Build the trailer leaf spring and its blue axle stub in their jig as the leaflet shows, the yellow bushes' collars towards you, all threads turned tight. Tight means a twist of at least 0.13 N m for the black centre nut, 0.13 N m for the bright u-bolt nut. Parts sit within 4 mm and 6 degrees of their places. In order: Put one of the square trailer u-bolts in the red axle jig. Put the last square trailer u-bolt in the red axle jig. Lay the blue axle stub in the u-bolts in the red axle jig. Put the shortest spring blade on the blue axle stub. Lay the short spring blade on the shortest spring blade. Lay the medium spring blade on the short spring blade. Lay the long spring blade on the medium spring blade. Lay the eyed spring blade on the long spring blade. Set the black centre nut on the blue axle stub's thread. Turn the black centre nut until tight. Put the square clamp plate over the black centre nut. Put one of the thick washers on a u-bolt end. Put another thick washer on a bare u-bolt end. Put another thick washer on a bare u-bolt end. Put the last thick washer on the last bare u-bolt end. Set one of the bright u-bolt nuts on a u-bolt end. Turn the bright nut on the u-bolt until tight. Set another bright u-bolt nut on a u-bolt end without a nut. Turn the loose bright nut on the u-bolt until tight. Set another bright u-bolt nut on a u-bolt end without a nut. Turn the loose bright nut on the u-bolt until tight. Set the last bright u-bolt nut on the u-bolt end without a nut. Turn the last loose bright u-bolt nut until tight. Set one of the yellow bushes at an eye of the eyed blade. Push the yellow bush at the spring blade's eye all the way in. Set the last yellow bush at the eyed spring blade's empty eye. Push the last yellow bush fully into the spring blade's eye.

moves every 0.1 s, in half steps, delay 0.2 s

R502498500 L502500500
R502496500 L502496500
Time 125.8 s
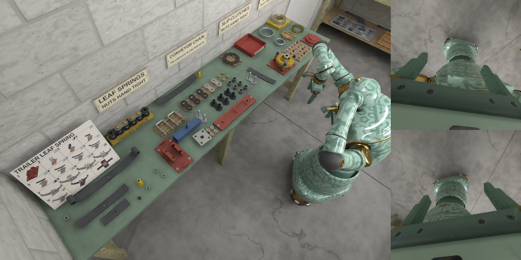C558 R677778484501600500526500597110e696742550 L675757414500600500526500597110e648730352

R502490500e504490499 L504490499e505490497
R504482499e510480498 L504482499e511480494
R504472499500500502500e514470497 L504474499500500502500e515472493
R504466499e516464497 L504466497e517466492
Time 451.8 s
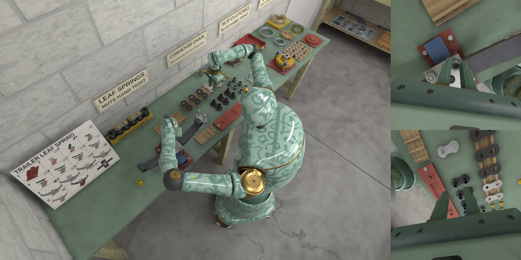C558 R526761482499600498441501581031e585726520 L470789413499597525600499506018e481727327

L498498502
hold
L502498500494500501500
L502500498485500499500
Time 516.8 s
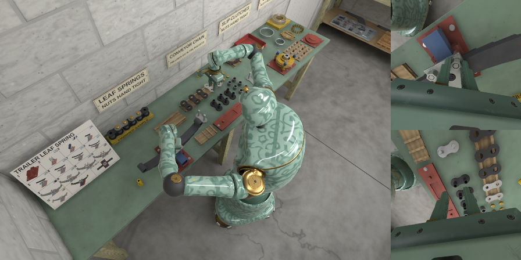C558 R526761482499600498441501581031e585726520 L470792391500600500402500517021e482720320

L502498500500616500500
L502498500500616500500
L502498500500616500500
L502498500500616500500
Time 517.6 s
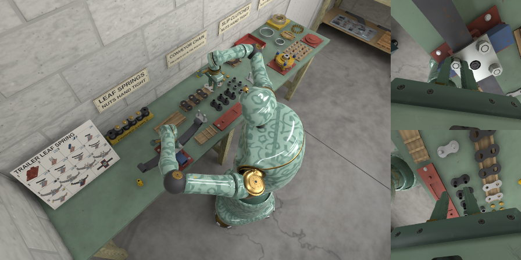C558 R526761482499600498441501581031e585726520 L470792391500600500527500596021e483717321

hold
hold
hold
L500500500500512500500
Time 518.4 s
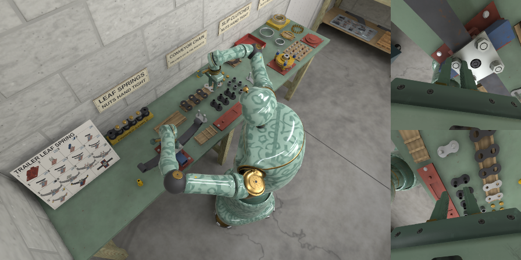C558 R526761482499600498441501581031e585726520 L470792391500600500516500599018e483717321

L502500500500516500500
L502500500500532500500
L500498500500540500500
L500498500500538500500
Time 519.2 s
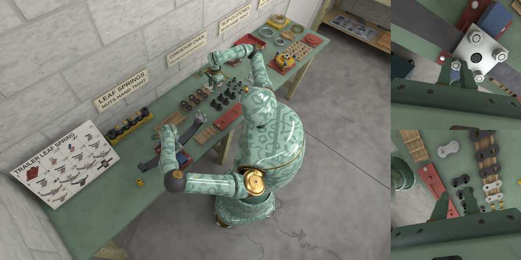C558 R526761482499600498441501581031e585726520 L470792391500600500544500590018e483717321

L500498500500516500500
L500498500500532500500
L500498500500540500500
L502498500500538500500
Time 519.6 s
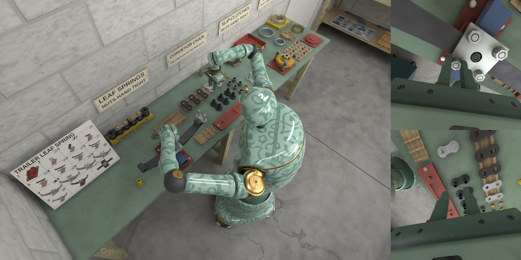C558 R526761482499600498441501581031e585726520 L470792391500600500553500585018e483716322

L502498500500526500500
hold
hold
hold
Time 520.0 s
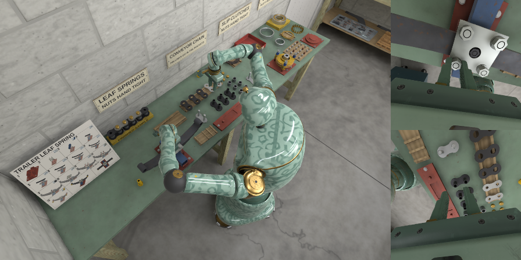C558 R526761482499600498441501581031e585726520 L470792391500600500567500574018e483716322

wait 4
L502498500500518500500
L502498500500532500500e502492502
L502498500500534500500e509466512
L502498500500522500500e513462514
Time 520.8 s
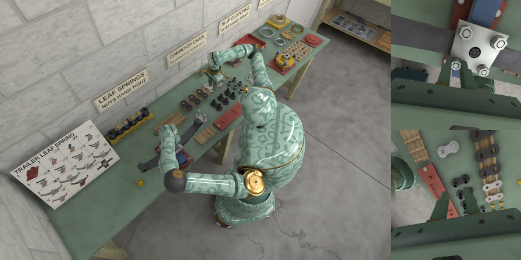C558 R526761482499600498441501581031e585726520 L470792391500600500573500569018e483716322

hold
hold
hold
hold
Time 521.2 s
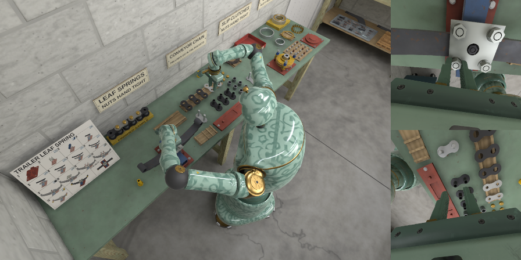C558 R526761482499600498441501581031e585726520 L470792391500600500580500560018e485711324

L502496500500500500511
L502494500500498500500
L500494500500496502500
L500492500500492502500
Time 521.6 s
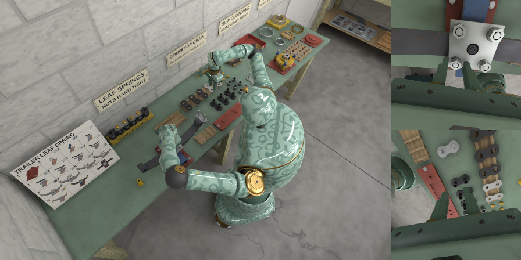C558 R526761482499600498441501581031e585726520 L470792391500600500580500561029e485711324

L500478500500482500500
L502462500500470500500
L502454498500462500500
L502456500500464500500
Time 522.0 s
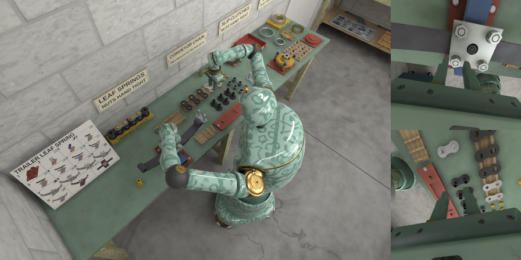C558 R526761482499600498441501581031e585726520 L470787391500600500571500570029e486708323

L502472500500476500500
hold
L500498500
hold
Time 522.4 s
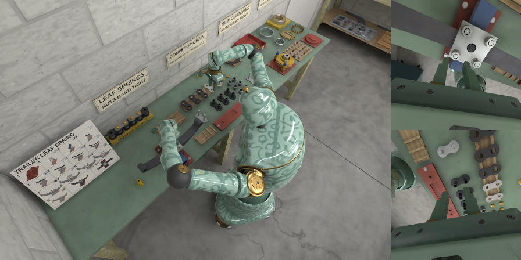C558 R526761482499600498441501581031e585726520 L470781391500600500557500582029e487705322

L500496498
L499482496500500498500
L494466491499494496500
L482462475494472489500
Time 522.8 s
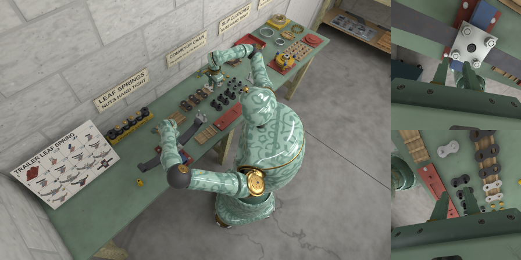C558 R526761482499600498441501581031e585726520 L470780391500600500558500582029e487705322

L471470457490452480509
L459484443488442474500
L452494437490440471500
L449498433494438473500
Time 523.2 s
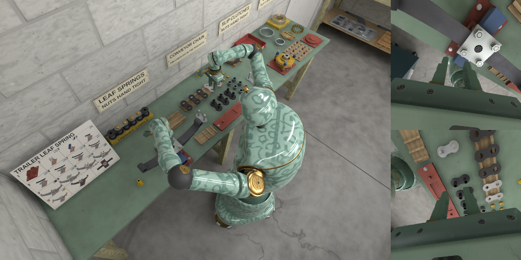C558 R526761482499600498441501581031e585726520 L464774383513599496532499595038e488704320

L448498435498438472500e487536476
L448498435500440471500e487542476
L446498438502440471500e488544482
L446498440506440472500e486550481
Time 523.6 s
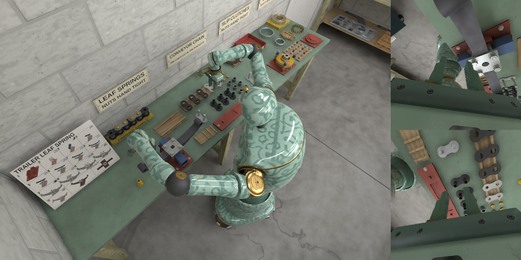C558 R526761482499600498441501581031e585726520 L453773370534594505488499599038e485711315

L447498444509440474500e490550482
L450506447513440477500
L452512455516440478500
L455522462518438478500
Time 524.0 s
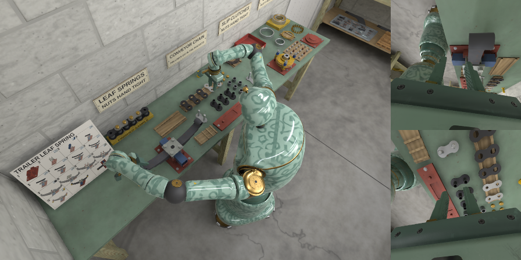C558 R526761482499600498441501581031e585726520 L442773358545584529446500584038e483721312

L461530469520438479500
L466540476523440483500
L470548482524440487500
L475560489527438490500
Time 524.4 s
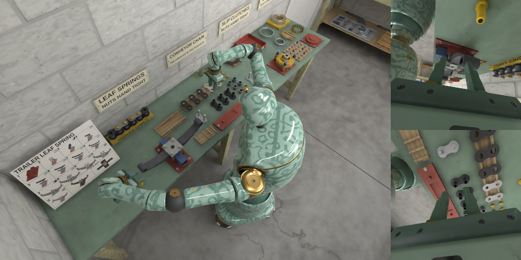C558 R526761482499600498441501581031e585726520 L433780352538571560415500553038e484733304

L479566496527438492500
L482572502530438496500
L485576505531438500500
L489576504527442502500e550554436
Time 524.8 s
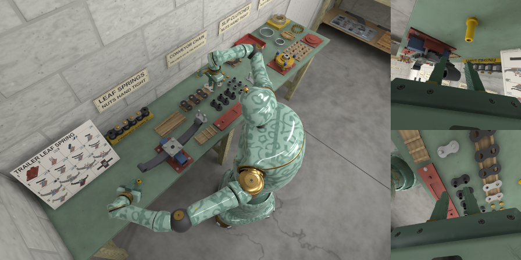C558 R526761482499600498441501581031e585726520 L428793350511555583401501512038e491745287

L490568502523448503500
L494554501515466503500
L500538500507484503500
L501518504
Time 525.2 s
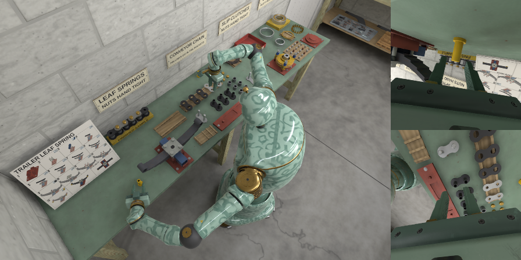C558 R526761482499600498441501581031e585726520 L425807350480540589403502477038e500755278

hold
hold
L502498502500500500500
hold
L502500502
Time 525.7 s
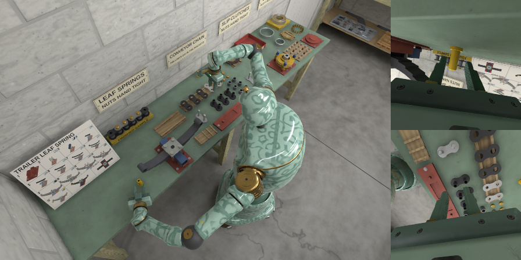C558 R526761482499600498441501581031e585726520 L425810351478540589403501475038e500757278

L502510508
L500520518502498502500
L496524528
L494520532
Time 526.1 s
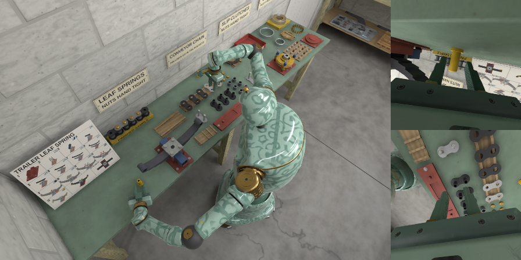C558 R526761482499600498441501581031e585726520 L425812352477539589403501475038e500758279

L496514528
L496510519
L498504509
hold
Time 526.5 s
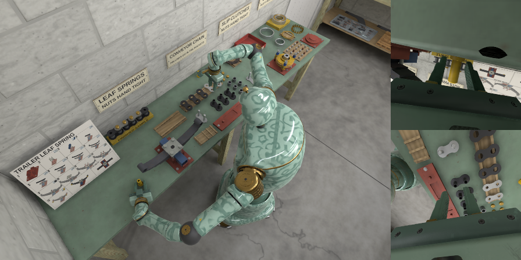C558 R526761482499600498441501581031e585726520 L424815358477538589403501474038e498761283

hold
L500498500500500500462
hold
hold
hold
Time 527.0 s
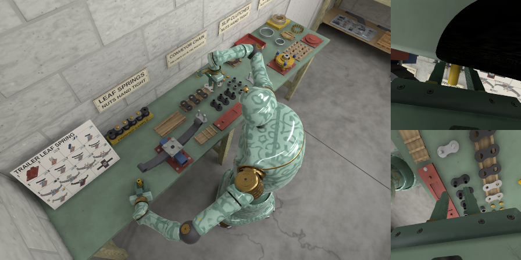C558 R526761482499600498441501581031e585726520 L424816358476538589403501474029e497761283

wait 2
L494486493
L489468488498500500500
L489438488487496497500
L496412493476492493500
L501396496469490490500e499386474
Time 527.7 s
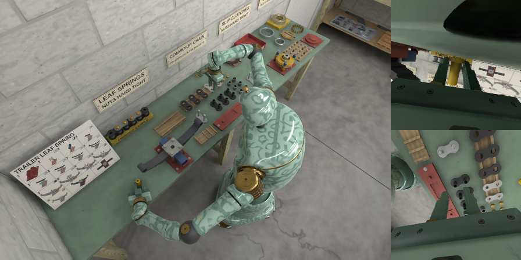C558 R526761482499600498441501581031e585726520 L423812357476540589403501474029e497757281

L501396496467490489500e498382488
L499396494465488487500e498382502
L501396494465488487500e499386515
L501392494464488485500e499396525
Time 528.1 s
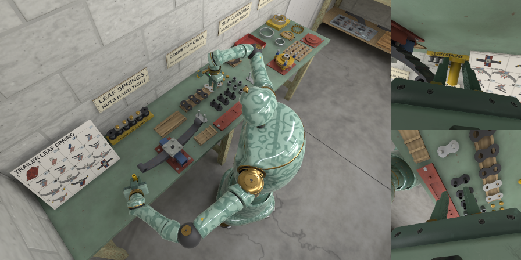C558 R526761482499600498441501581031e585726520 L422791356474560576406501467029e497733278

L503392493464488485500e498416531
L500392492464486485500e494428540
L503394493466488483500
L503392493466488483500e491430563
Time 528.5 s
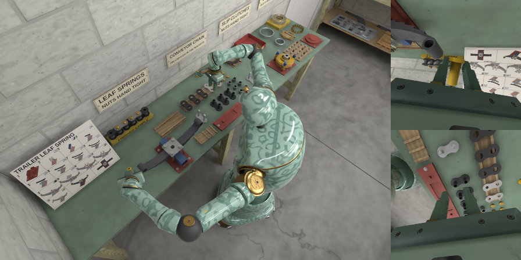C558 R526761482499600498441501581031e585726520 L423769354475579555409500459029e497715283

L507394494466488483500e493430573
L522408497467488480500e494442571
L544428503467488478500e500454559
L569456508467488478500e506464538
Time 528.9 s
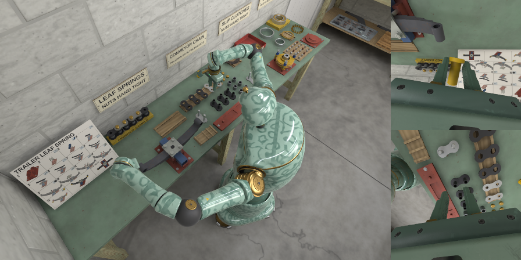C558 R526761482499600498441501581031e585726520 L424748352481593532413499450029e496701296

L586486510469488478500e511470522
L584518509471488478500e500486518
L569548506470488476500e490502522
L544578503470490474500
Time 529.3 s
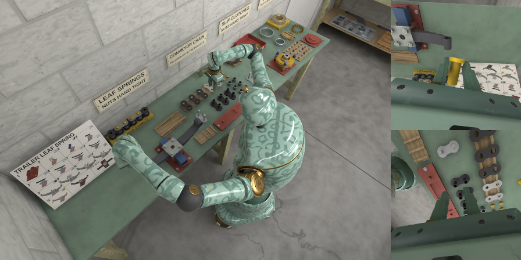C558 R526761482499600498441501581031e585726520 L438741353492599509418498442029e498695301

L524598499470490474500
L513606495472488475500e455550548
L509608494473488477500e457560548
L507602492475488477500e461564549
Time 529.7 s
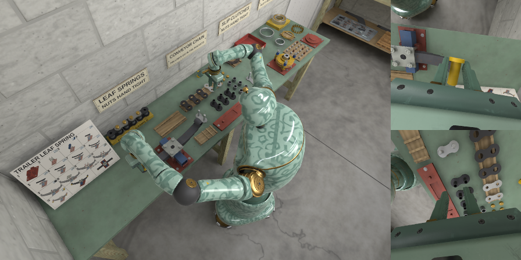C558 R526761482499600498441501581031e585726520 L446758353510599487423499436029e491701310

L507590494477490480500e465564546
L506566499487494486500
L504542499
L502516498498500500500
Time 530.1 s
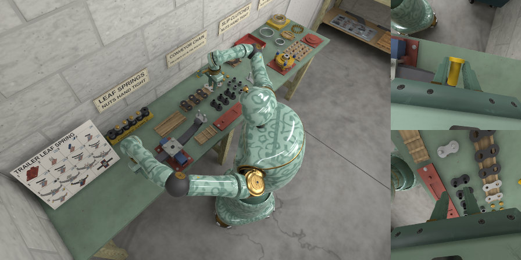C558 R526761482499600498441501581031e585726520 L447778352527592472429500430029e484714319

L502504498
L502500500500500500500
hold
hold
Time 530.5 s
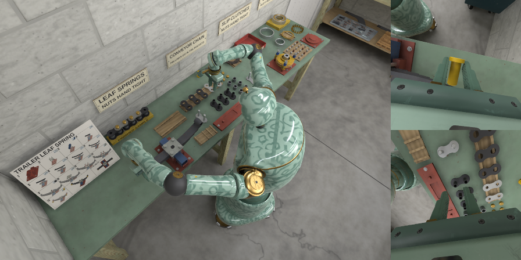C558 R526761482499600498441501581031e585726520 L447782352528592471429499430029e484715319

hold
L500500500
L496502503
L497506505
L497508505
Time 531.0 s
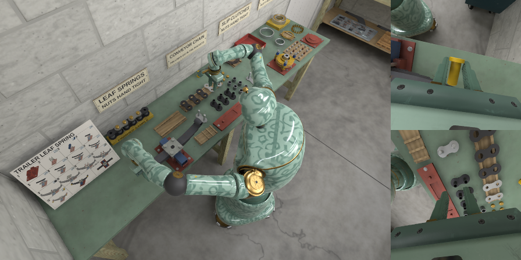C558 R526761482499600498441501581031e585726520 L447782352528592471429500430029e484715319

L495508505
L495508505502502502500
L495508505
L495506503
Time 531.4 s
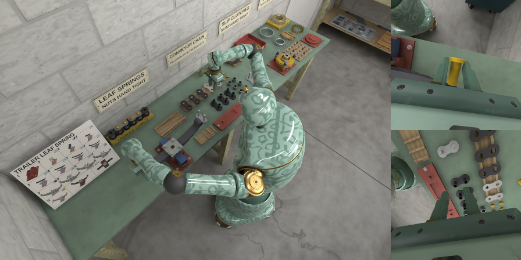C558 R526761482499600498441501581031e585726520 L446784353528591471429500430029e483717321

L493504506
L493502508
L493500508
L493498508
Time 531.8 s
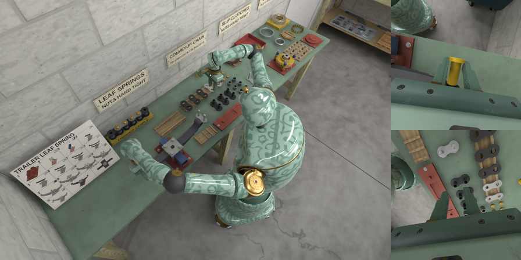C558 R526761482499600498441501581031e585726520 L444785354528592472428500430029e483718323

L491498508
L490498510
L488498513
L488498513
